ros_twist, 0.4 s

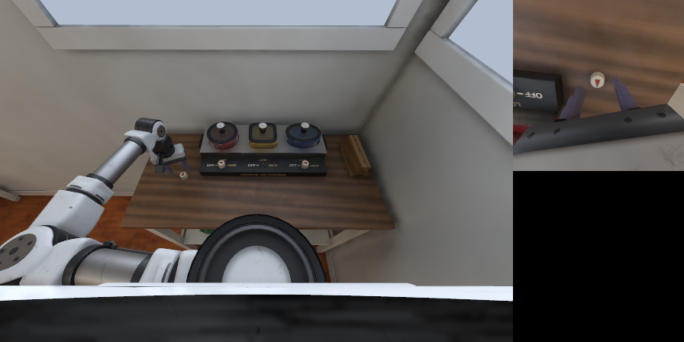R 631 319 856, 0 -1 -100, -34 94 -1, 53. Base. Head 0 57. Camera 240 0 1453, 54 0 -84, 0 -100 0

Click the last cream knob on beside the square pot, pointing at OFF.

twist: {linear: {x: 0.004, y: -0.003, z: -0.087}, angular: {x: 0.00, y: 0.00, z: 0.00}}
gripper: {position: 0.053}
cmd_vel: {linear: {x: 0.000, y: 0.000}, angular: {z: 0.000}}
head: {pan: 0.00, tilt: 0.00}
